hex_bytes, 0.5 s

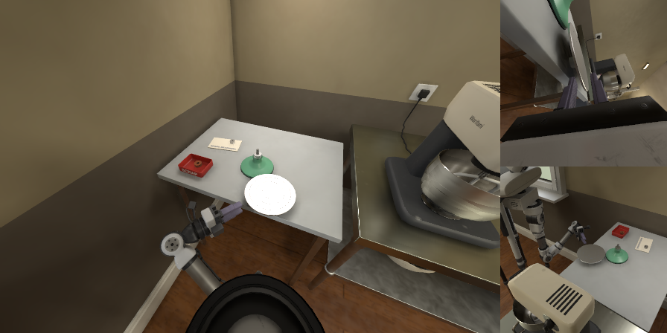R -41 509 329, 84 1 54, 2 -100 -2, 26. Camera 1403, 0 68 73, 100 0 0

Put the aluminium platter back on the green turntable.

7FC7A47FC7BC8087BCC3E
